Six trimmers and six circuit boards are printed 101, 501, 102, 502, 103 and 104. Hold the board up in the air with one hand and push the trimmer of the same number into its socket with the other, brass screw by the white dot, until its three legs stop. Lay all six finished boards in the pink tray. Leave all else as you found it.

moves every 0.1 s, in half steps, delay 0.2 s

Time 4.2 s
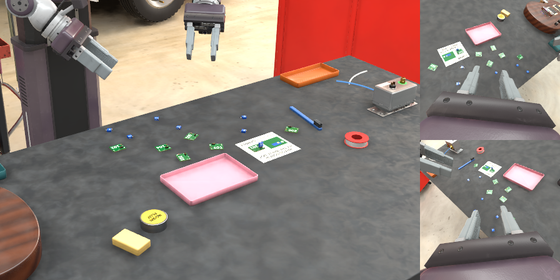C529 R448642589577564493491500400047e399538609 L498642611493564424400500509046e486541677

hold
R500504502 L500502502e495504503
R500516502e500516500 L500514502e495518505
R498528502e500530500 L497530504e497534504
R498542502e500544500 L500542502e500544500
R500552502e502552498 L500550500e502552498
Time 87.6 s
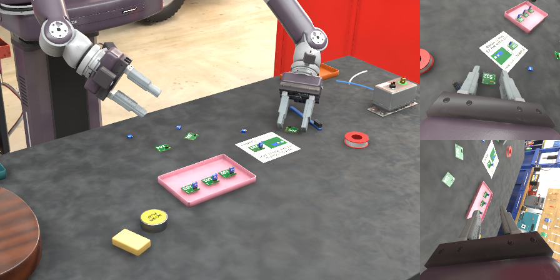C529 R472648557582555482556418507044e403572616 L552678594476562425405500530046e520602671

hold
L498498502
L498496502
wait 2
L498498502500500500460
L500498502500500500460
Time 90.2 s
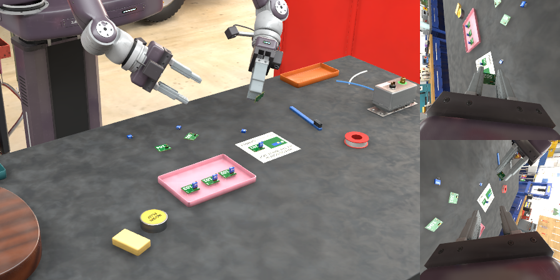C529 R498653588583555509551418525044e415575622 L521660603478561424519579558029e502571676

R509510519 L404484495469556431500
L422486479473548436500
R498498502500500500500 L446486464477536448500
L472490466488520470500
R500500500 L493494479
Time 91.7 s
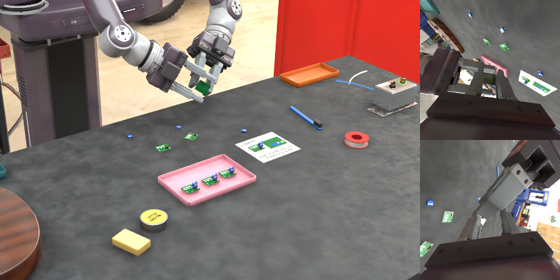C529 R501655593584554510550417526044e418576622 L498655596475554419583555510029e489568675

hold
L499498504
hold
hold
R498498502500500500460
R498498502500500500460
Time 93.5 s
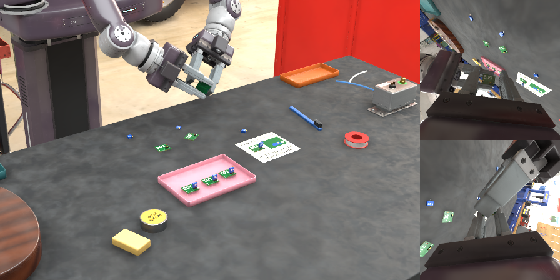C529 R500655592584553509551416520024e417576622 L496657601473559424576561521044e489565675

R466490455564552493500 L482522485558456548500
R459488448576558492500 L485518480557446542500
R455488445582560491500 L486516482552438535484
R453488445584560491500 L488514486547434529500
R453488447586558494500 L490514486543430524500
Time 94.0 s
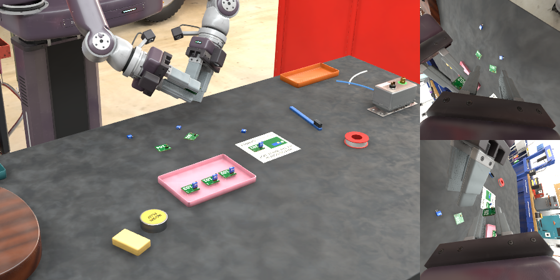C529 R491653579589545497536425445024e413573617 L491663597471580448523559578042e488561663

R457488448585556496500 L491512489538430519500
R460488450587556496500 L493512491534434515500
R464488455587556496500 L495510493531440510500
R468488457585556496500 L494508497527442508500
R473490464581556495500 L494508499525444506500
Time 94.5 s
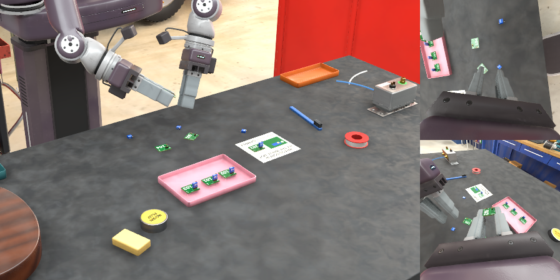C529 R480650566587547487492487401024e409567610 L489667594483591464465529589028e482560654

R476490470575552494500 L494508499526444504500
R481492479559540496500 L494510499528440502500
R488494486539528497500 L492514501530436500500
R495496493520514499500 L494524501531432496500
L495534503531434494500
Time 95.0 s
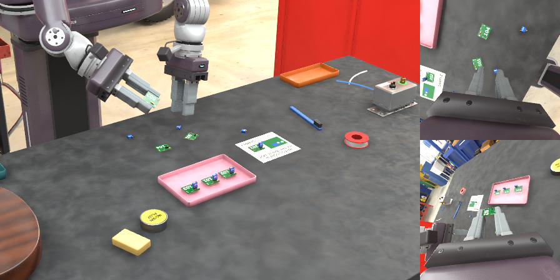C529 R473648557583553482452550428024e407562606 L487670593494598483421506561028e476564648

L495532503521456495500
L498522502506482497500
L497510504
hold
hold
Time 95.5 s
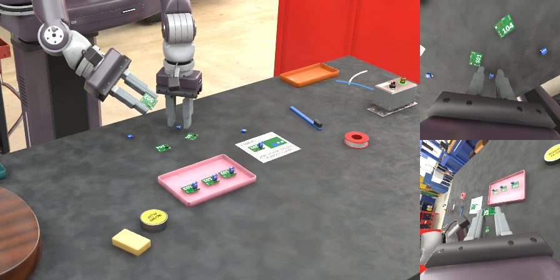C529 R472648557582554482449554433024e407561606 L486678593500600500404500526028e474574643

hold
L502498502
hold
R501498504 L501498504
R503496506 L503498505
R501496504
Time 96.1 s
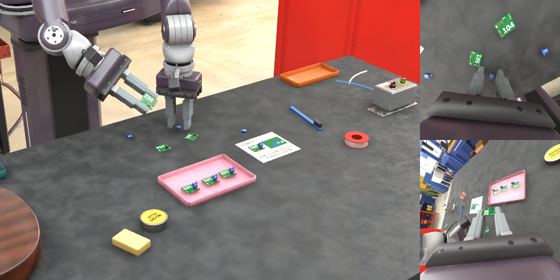C529 R472648557582554482449554433024e407561606 L486678593500600500404500527028e474574643

hold
hold
L496498501
L494498503500502500500
L492498503
L492496503500502500500
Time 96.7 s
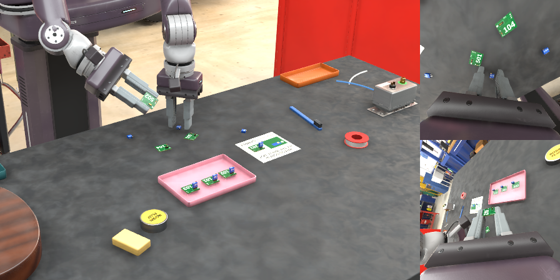C529 R473648557582554482449554433024e407561606 L486678593500600500404500527028e474573643

hold
hold
hold
L501508504
L499516504
L499516504
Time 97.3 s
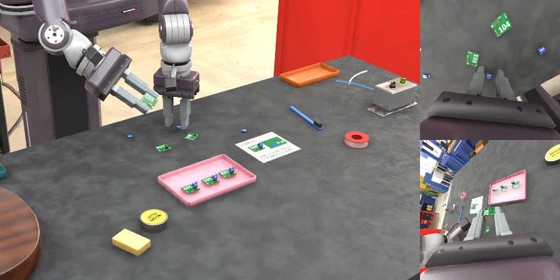C529 R473648557582554482449554433024e407561606 L484678593500600500404500528028e473574643

L499512504
hold
hold
hold
L501500504
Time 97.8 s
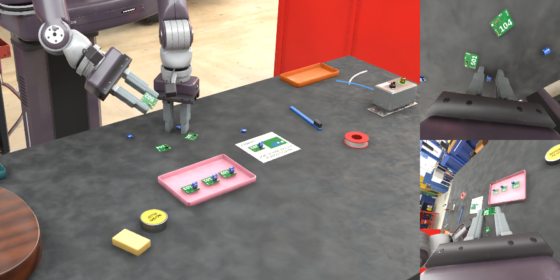C529 R473648557582554482449554433024e407561606 L484681594500600500404500528028e473575643

L501498504
hold
L500496502
L500496502500500500472
hold
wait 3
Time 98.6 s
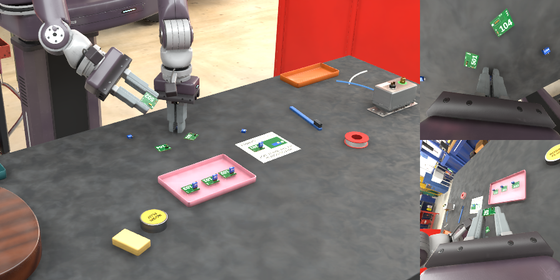C529 R473648557582554482449554433024e407561606 L484681594500600500404500528009e473575643

hold
hold
hold
L497500504
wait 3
L502486502499500504500
R501498504 L502470500497498510500
R508500513500498500500 L509446495486494530500
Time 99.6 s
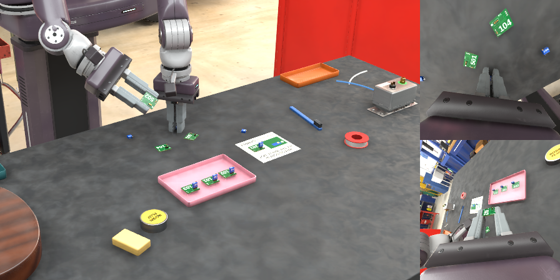C529 R473648557582554482449554433024e407561606 L484680594499600500404499528009e474575643

R516502528498492500500 L516428488472488555500
R533506553498484500500 L536420477455478564500
R546512575500478500500 L556416463441468559500
R552516590500480500500 L572412460436454540500
R553516598502482500500 L580414463438440524500
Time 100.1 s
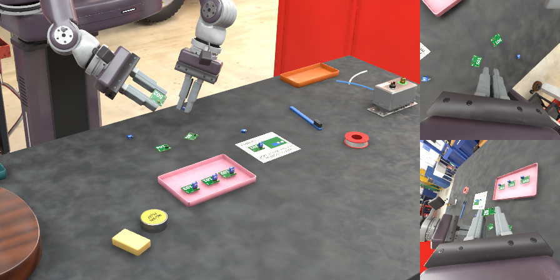C529 R481650570584554492458554427024e411562608 L494659587459582460409463517009e491566653

R551516602502478500500 L568432477455436522500
R551516598502476500500 L550454491468442528500
R555514572500478500500 L526480502481462520500
R555508542500484498500 L507500509493482509500
R540502516500492498500 L497504508
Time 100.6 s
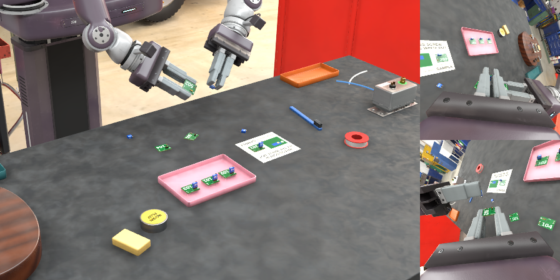C529 R497655593583555508473554420024e422565615 L507647583474556421416446489009e497560663

R522500501
hold
hold
hold
R500498502
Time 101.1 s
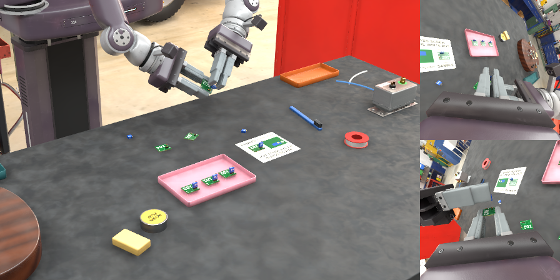C529 R501655593583554510475554420024e425567615 L507647584475555420417446488009e497560663

hold
hold
R498498500 L496498499
R496498499
hold
hold
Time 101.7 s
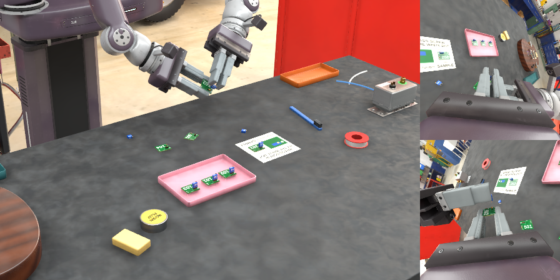C529 R501655593583554510474554420024e425567615 L507647584475555421417446488009e497560663

L498498502
hold
L497500504
L497504510
L496506512
L495502507
L495500503500500502500
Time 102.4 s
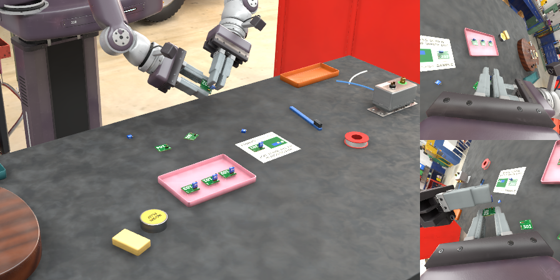C529 R501655593583554510474554420024e425567615 L506648585475555420417446488009e497560663

L497502504
L499502504
L495500505
hold
L495500505
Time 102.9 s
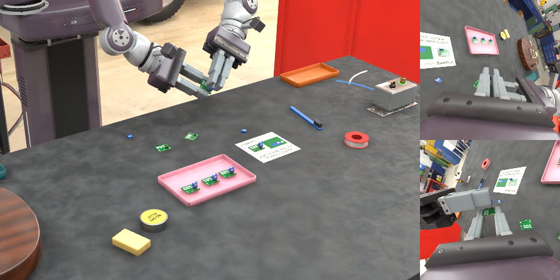C529 R501655593583554510474554420024e425567615 L506649585474555420417445488009e497560663

L495506507500500498500
L490514513503496494500
L488516514502498498500
R501492496498500498500 L490512513499508508500
L493510509499510508500
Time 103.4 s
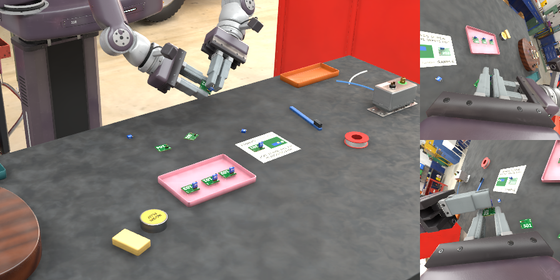C529 R501656593583555511474554420024e425567615 L505650586478555420416447487009e496560663

L495508507502502500500
R503490496 L495508507505498497500
hold
hold
hold
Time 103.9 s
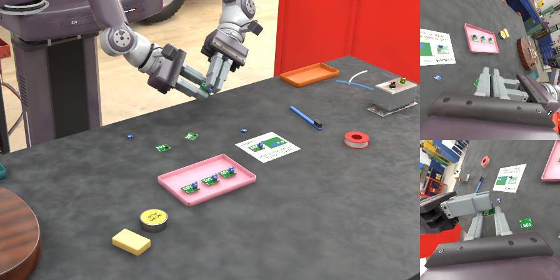C529 R501656593583555511474554420024e425567615 L505651587475553419417445489009e498561663

L500498502
L503490496
L500492498
hold
hold
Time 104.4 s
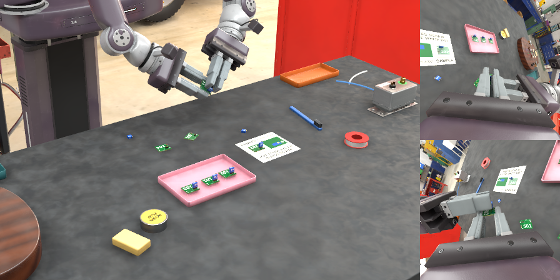C529 R501655593583554510475554420024e425567615 L505650586474555420417445489009e497561663

L498498502500500500535
L497500504
hold
hold
hold
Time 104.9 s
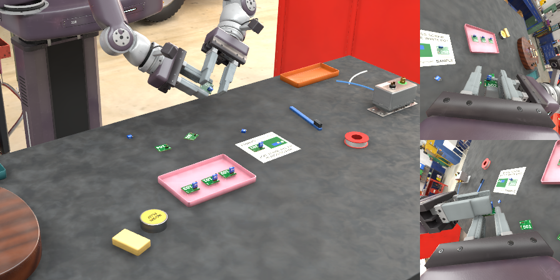C529 R501655593583554510475554420024e425567615 L505650586474555420417445489044e497561663

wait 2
R500498502480488497500 L495496505
R500498502460474495500 L493492509
R498496502447464493500 L490492511
R498498502439460492500 L490494513
R498498502447466493500 L492498511
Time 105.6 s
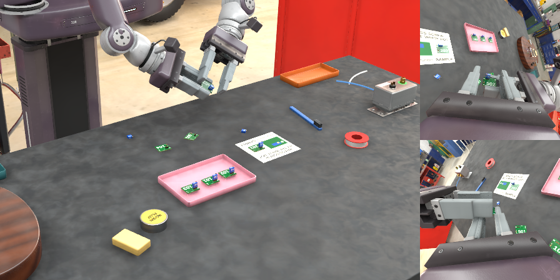C529 R501655593583554511492531405024e424568616 L504649588474555420417445489044e497559664

R498498502460474495500 L495500507
R500498500478486497500
L498500502498500500460
R498498502498500500500 L500498502498500500460
L498496502500500502470
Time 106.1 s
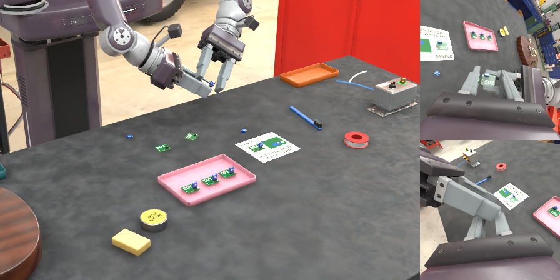C529 R501655593583554511512501401024e423569617 L503649589474554420417445489031e497559664

hold
R500498502500500498520
hold
L498498502
hold
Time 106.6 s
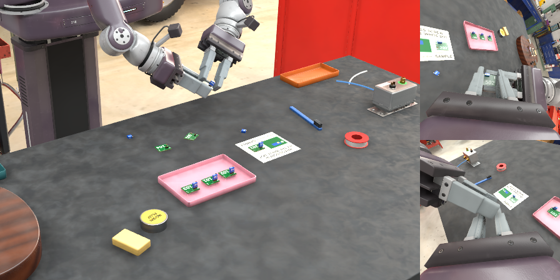C529 R501655593583554511513500401044e423569617 L503649589474554420418444489029e497559664

L500498502
L506490503
L510482503
L514476504
R496498499 L516474504
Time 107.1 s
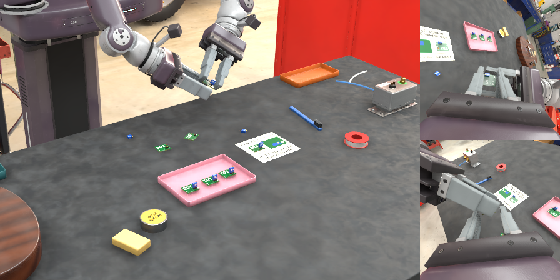C529 R501655593584554511512500401044e423569617 L504647590474554420418444489029e497558665

R489496490500504500500 L514474504
R477492475500508502500 L510480499
R455486445500516502500 L503492490506502503500
R435482416500522500500 L499508480513502506500
R421480400500526500500 L498524457524500505500
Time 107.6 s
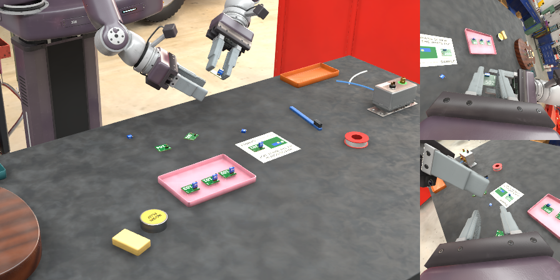C529 R496654586584555505505500400044e420567615 L508642589473555421418443489029e497555667

R417478396500530500500 L499536435530498500500
R424478405500528500500 L501546417527490480500
R438482421498522500500 L507552408518482456500
R458488450498514500500 L509548406506474440500
R477492475500508500500 L509542408495466435500
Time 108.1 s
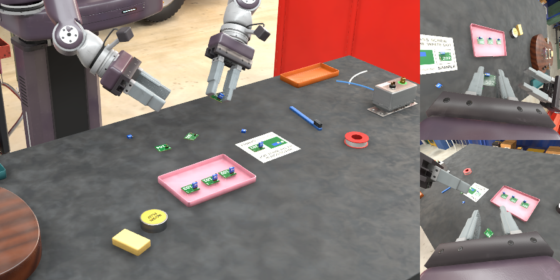C529 R476649560583554485482500402044e408564609 L508654570485575435414458472029e491566654

R491494491 L507544422494462443500
L505548438496462455500
L503550452494470469500
L501552466493478479500
L500540484495488489500
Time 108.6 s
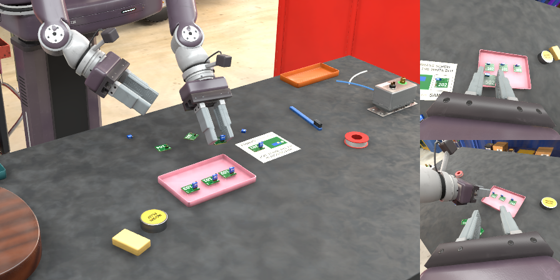C529 R472648557582554482478501402044e407563608 L510669549541567437417498444029e474588641

L498522498
L497508506
L499502506
hold
R500498502
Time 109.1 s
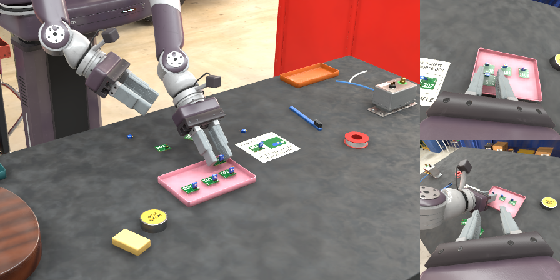C529 R472648557582554482478500402044e407563608 L509674547545564438419500441029e472597639

hold
hold
L501498506
R501498506 L503498506
hold
hold
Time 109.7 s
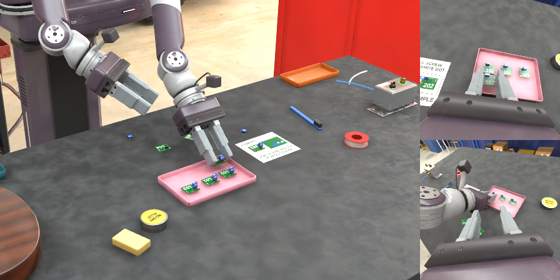C529 R472648557582554482478501402044e407563608 L510674547545564438419500441029e472597640

hold
L499506504
L501512504
L501512504
L501508504
hold
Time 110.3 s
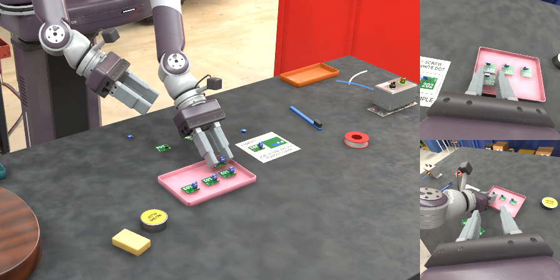C529 R473648557582554482478501402044e407563608 L510676548545565438419500441029e472600640

L499498504
hold
hold
L499498504502500500510
L499498504500500500507
hold
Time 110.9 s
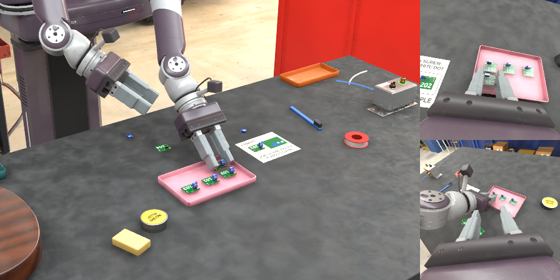C529 R473648557582554482478501402044e407563608 L510677548545565438419500441029e472600639

hold
hold
hold
L499488504
L499476504
L499472506500498500500
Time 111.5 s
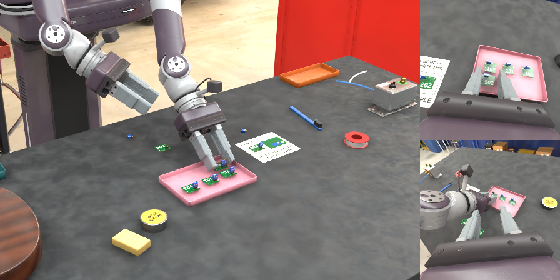C529 R473648557582554482478501402044e407563608 L510675548545564438419500441036e472599640

L500472514502494500500
L496470542502482502500
L492468572501470504500
Re501502496 L481478596504468501500e471442522
L469494609507468495510
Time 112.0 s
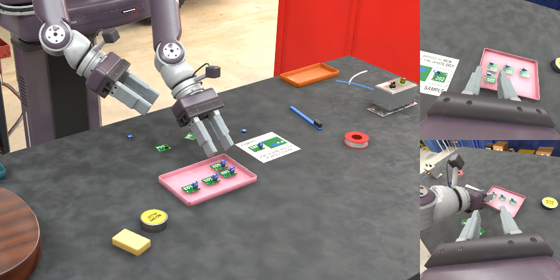C529 R473648557582554482478501402044e407563608 L509668558553566446430499429036e470587641

L457502607505462495500
L448506596501458496500
L454520572498462498500
L465532548498470502500
L482532528498480502500
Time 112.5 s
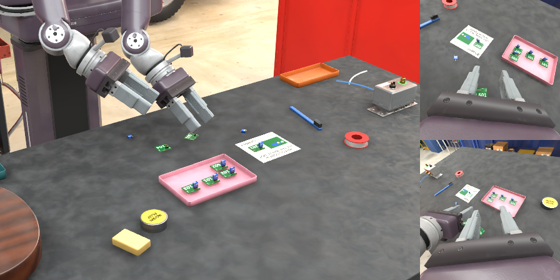C529 R472648557582554482478501402044e407563608 L498670581568565465454501411046e457580646

L494520513
L499508506
hold
hold
hold
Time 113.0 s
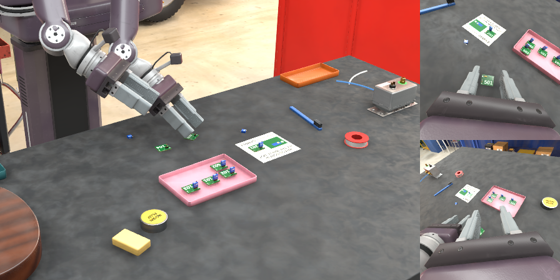C529 R473648557582554482478501402044e407563608 L495675584570565471462500408046e455584645

hold
hold
L500498500
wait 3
L501508506
L503516508
L501514506
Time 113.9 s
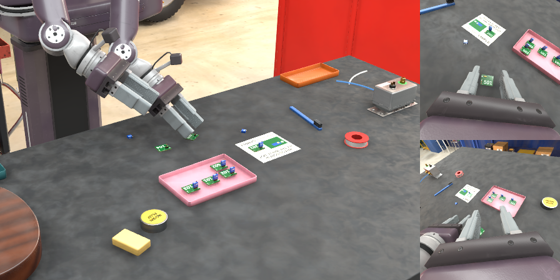C529 R473648557582554482478501402044e407563608 L495676584570565471462500408046e455585645

L500508502
L500502502
hold
hold
L500498502500500500460
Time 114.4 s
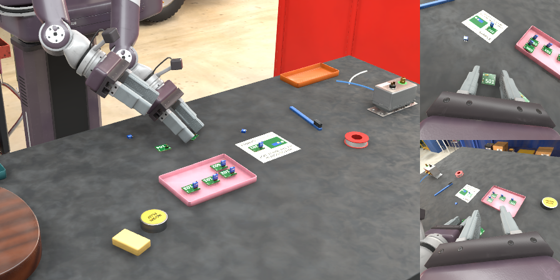C529 R473648557582554482478501402044e407563608 L495678585570565471462500408046e455587644

L500498502500500500460
L500498502500500500469
hold
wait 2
R507498511498496500500 L501484504500502502500
R517502525498492500500 L506466503499506504500
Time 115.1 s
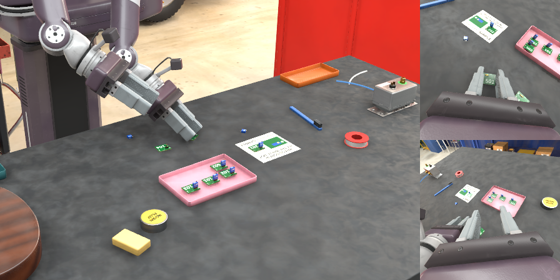C529 R473648557582554482478501402044e407563608 L495678584570565471462500408029e455587644

R534508549498484500500 L518440500500518516500
R547514571498478500500 L534416503502536529500
R554518588500478502500 L543410510507564535500
R556520594502482502500e530510528 L544416516507584537500
R549516583502482502500e527514526 L531432521495576538500e559448540
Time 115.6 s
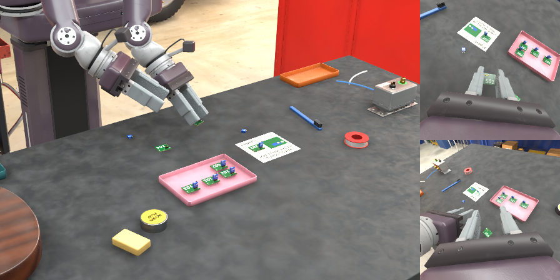C529 R481651569584554492491499400044e412565611 L500663584552574458443494418029e467564655

R540514572500480500500e526512518 L515446522481558536500
R537512566500482498500 L508452515469550534500
R543506552500484498500 L494472515456544538500
R547502539500488498500 L484488512448536537500
R535498523 L487498506462520523500
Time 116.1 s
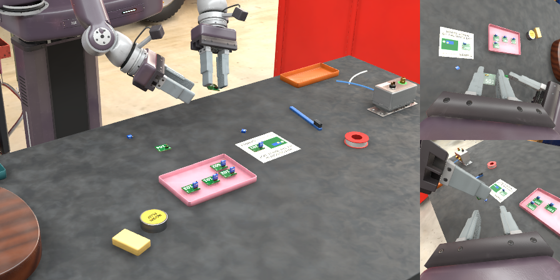C529 R494655589583555507508500400044e420568616 L506648589494573432413463468029e488556669

R519494509498498500500 L488508502
R504496503 L490506501496502501500
hold
hold
hold
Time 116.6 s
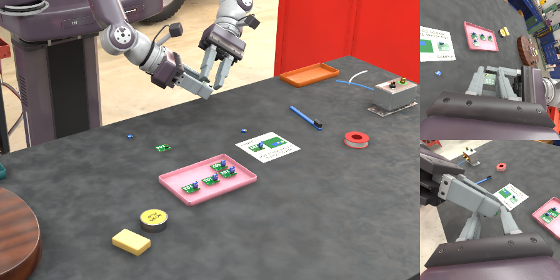C529 R501655593583555510513499401044e423569618 L503649590475554420417446489029e493563670

L500500502
R500498500 Le478528527
R498498500
R496498499 L496498501
hold
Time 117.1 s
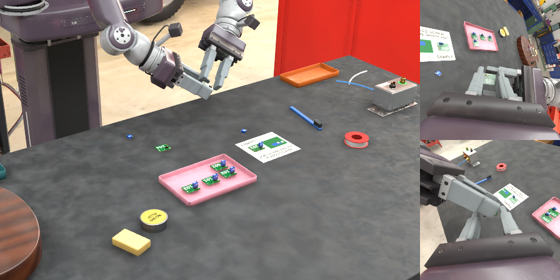C529 R501655593583555510513499401044e423569617 L503649590475554420417446489029e493563670

hold
R498498502500500500460
R498500502500500500460
R500498500500500498461
R500498502
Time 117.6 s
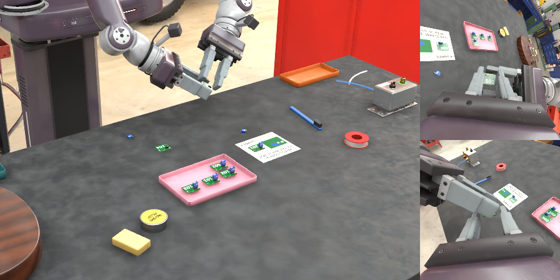C529 R501655593583555510512499401026e423569617 L503649590475555420417446489029e493563670

L498498500500500500515
hold
hold
L504492503500502498500
L512482504501506492500
